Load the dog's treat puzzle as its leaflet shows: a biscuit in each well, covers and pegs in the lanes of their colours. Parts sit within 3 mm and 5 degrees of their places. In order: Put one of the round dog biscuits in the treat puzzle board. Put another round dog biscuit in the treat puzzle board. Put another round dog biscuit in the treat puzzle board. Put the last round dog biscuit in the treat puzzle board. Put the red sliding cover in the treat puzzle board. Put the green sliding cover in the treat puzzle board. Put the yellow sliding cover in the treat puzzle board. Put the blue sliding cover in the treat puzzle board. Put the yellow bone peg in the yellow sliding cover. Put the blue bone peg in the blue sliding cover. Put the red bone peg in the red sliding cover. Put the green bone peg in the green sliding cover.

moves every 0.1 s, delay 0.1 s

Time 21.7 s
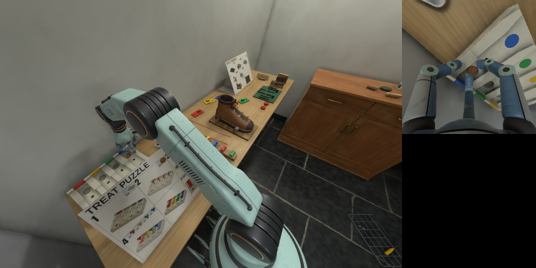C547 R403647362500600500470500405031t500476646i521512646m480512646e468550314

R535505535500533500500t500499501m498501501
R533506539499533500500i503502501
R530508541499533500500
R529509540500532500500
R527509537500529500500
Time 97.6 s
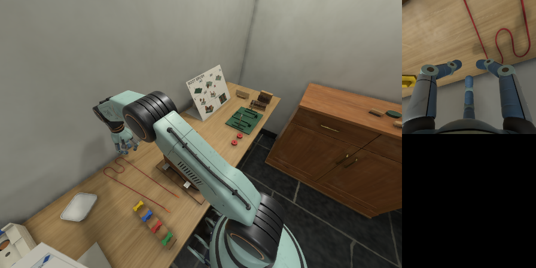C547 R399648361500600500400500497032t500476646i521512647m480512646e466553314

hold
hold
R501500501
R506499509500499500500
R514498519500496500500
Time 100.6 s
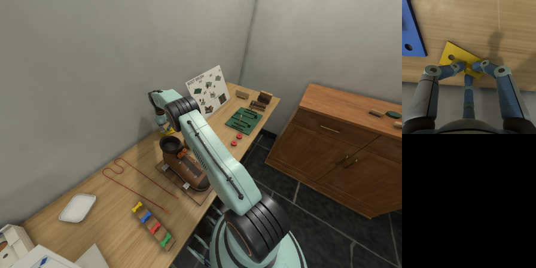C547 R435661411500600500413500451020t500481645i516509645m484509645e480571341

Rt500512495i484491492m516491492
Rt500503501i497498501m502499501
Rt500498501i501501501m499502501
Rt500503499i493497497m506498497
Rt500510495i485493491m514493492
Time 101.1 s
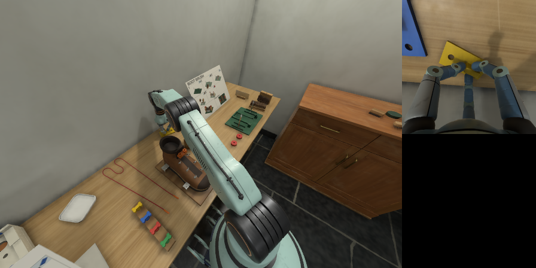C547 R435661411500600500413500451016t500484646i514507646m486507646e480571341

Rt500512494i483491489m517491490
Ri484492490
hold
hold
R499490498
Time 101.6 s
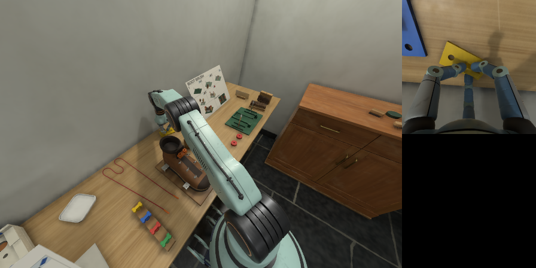C547 R435661411500600500413500451012t500486645i512506645m488506645e480571341

R498480494499501500500
R494479482499504500500
R488482469500508500500
R481483456500512499500
R476484448499515499500
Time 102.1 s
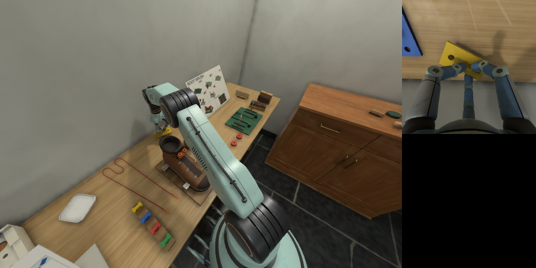C547 R431652401500600500409500459012t500486645i512506645m488506645e480561336

R475486445499516500500
R475488444499517500500
R478490443499517500500
R481491443499516500500
R487493446499514500500
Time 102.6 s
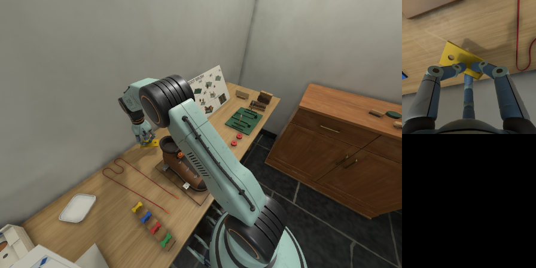C547 R418645370500600500401500489012t500486645i512506645m488506645e477544319

R493496453499512500500
R497498464499507500500
R499499476
R500499488499501500500
R500500497
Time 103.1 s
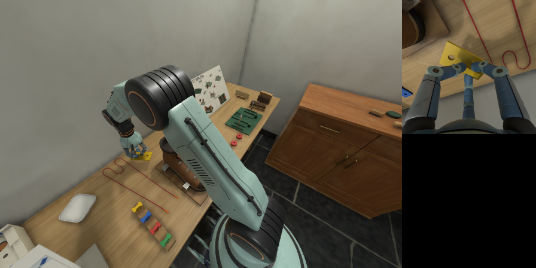C547 R416643350500600500400500503012t500486645i512506645m488506645e477535307

hold
Ri484493491m516494491
hold
B500501500
B500504500
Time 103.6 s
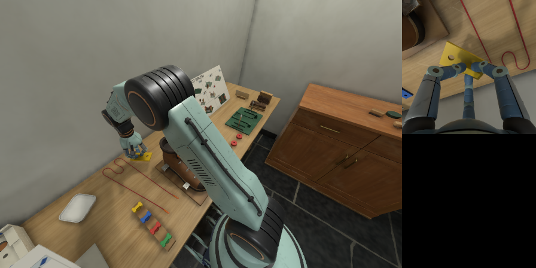C547 R415643350500600500400500504012t500486645i512506645m488507645e477535307

B500508500
B500511500
B500514500
B500517500
B500519500
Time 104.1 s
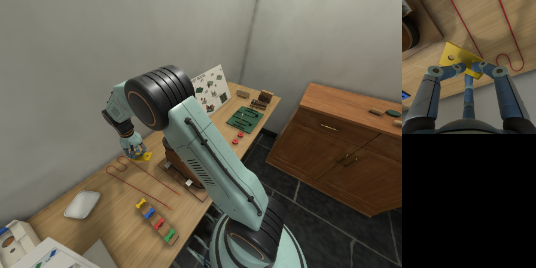C547 R415643350500600499400500504012t500486645i512506645m488507645e478535308

B500522500
B500525500
B500527500
B500529500
B500531500
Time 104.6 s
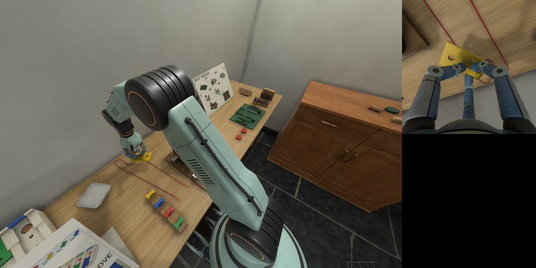C547 R415643350500600499400500504012t500486645i512506645m488507645e478535308

B500533500
B499535500
B499536500
B500537500
Ri484494491 B500538500
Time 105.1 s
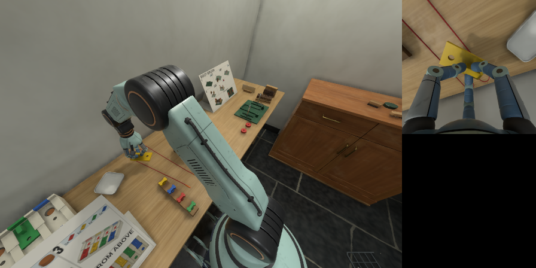C547 R415643350500600499400500504012t500486645i512506645m488507645e478535309

B500538500
B500539500
B500539500
B500539500
B500538500
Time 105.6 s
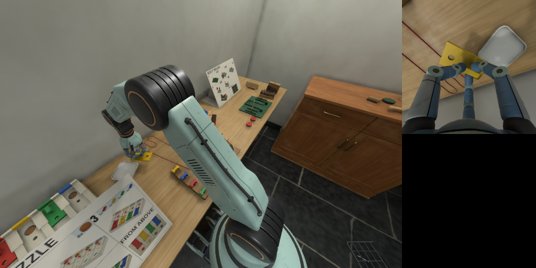C547 R416643350500600500400500504012t500486645i512506645m488507645e479535309

B500538500
B500538500
B499537500
B499535500
B500533500
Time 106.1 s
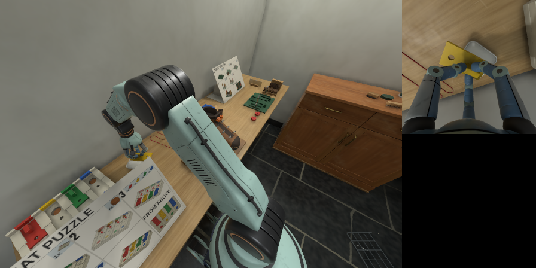C547 R416643350500600500400500504012t500486645i512506645m488507645e479535309

B500531500
B500529500
B500527500
B500525500
B500522500
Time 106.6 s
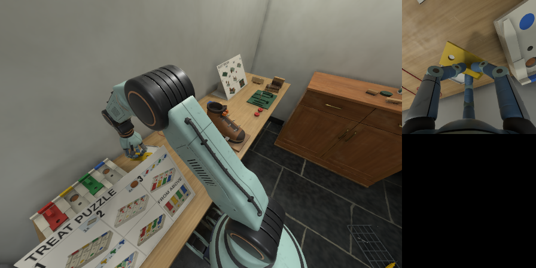C547 R415643350500600500400500504012t500486645i512506645m488507645e478535308

B500520501
B500517501
B500514500
B500511499
B500508500
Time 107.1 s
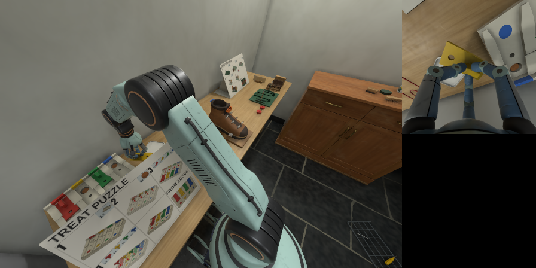C547 R416643350500600500400500504012t500486645i512506645m488507645e478535308

B500504500
hold
hold
hold
Ri483495491m517494491
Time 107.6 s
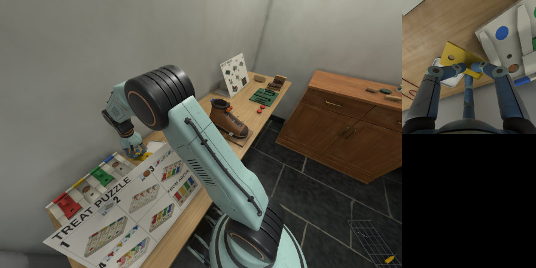C547 R415643350500600499400500504012t500486645i512506645m488507645e477535307

hold
hold
R497499489500501500500
R493498476500504500500
R487498462500508500500
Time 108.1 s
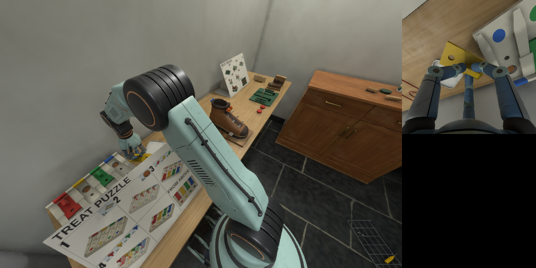C547 R415643346500600500400500505012t500486644i512507645m488507645e477535306

R484498450500513500500
R482499442500515500500
R481501440499516500500
R480504439499516500500
R481505440499516500500
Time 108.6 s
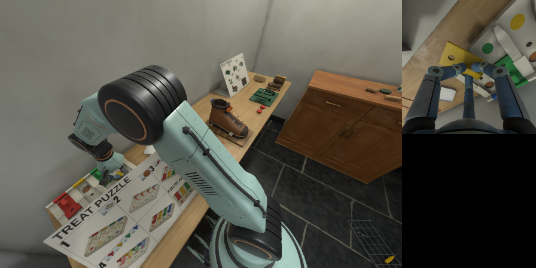C547 R405643318500600500405500531012t500486644i512507645m488507645e475531295

R483507444499515500500
R485507452499512500500
R488506464499507501500
R492504476500503501500
R496502488
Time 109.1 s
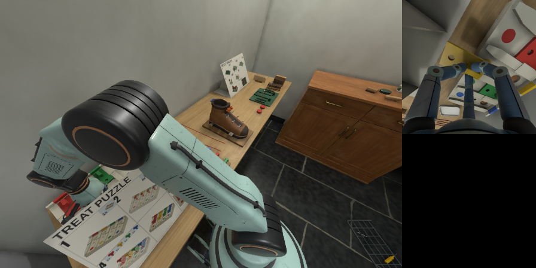C547 R398646292500600500413500550012t500486644i512507645m488507645e470533285

R499501496499500500500
R500500500
hold
hold
Rt500508496m518494490
R498504502
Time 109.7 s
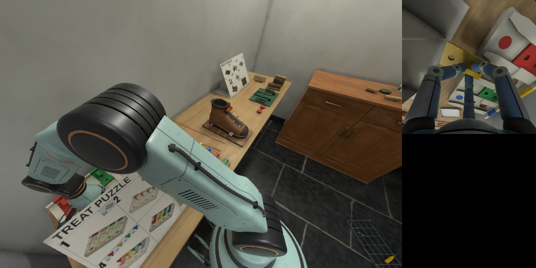C547 R397647290500600500413500550012t500486644i512507645m488507645e469533284

R493510504501501499500
R487512507
R481508511501500499500
R476503514
R473502516
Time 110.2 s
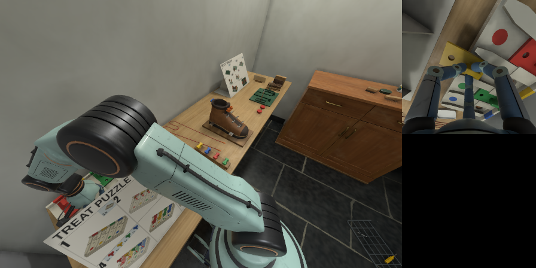C547 R390651294502600501414501551012t500486644i512507645m488507645e464539285

R472501516
R472500517
R472500517
R472501517
R472500516
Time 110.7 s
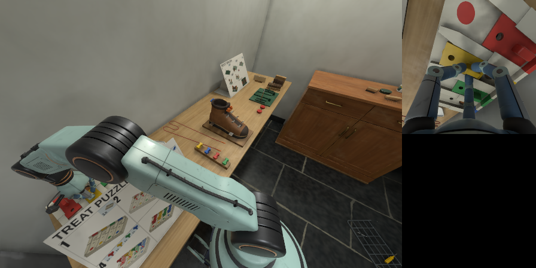C547 R375651303502600501414501551012t500486644i512507645m488507645e454552288

R475500514
R480501512
R485500509
R491500505
hold
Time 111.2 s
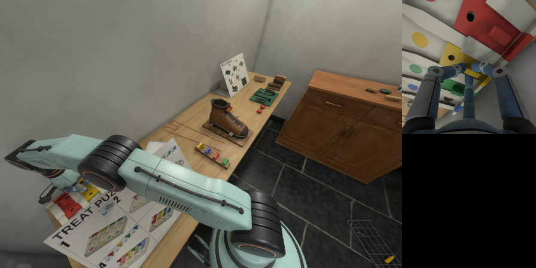C547 R364651309502600501414501551012t500486645i512506645m488507645e447568290

R498500501
hold
hold
R499499500t500505498i491498496m510498496
Rt500501500i499500500m501500500
R499499500t500498500i502501500m498501500
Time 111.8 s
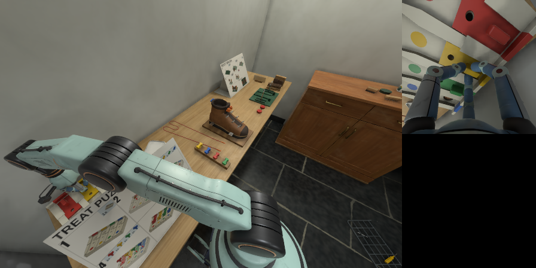C547 R364651309502600501414501551013t500485645i512506645m487506645e446569290

Rt500496500i503502500m497502500
Rt500496499i504503499m497503499
hold
Rt500498500i503502500m497502500
R501496500t500498501i503503501m497502501
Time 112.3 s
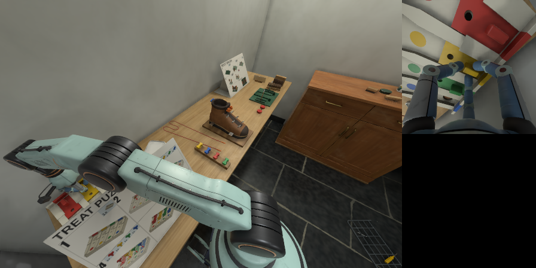C547 R364651309501600501414501551022t500480645i517508645m484509644e446569290

R502486501t500497502i503503502m497502502
R505480505500501500500m497502501
R512482514500503500500m498502501
R522488525500506500500t500499500i501501500
R533493537500510500500i501501500
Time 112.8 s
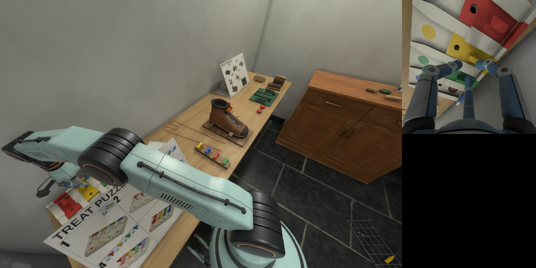C547 R368644313501600501415500553030t500477647i520511647m480511646e449563292

R540496544500513500500
R543499547500514500500
R543500548500515500500
R543502548500515500500
R543504549500515500500
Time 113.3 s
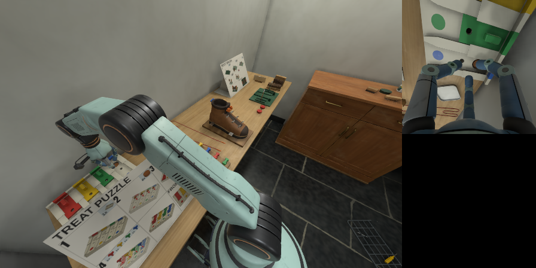C547 R389643338501600501432500573031t500476646i521512646m480512646e462548302

R543506548500515500500
R541507545500514500500
R538507542500512500500
R532507536500509500500
R522506526500505500500
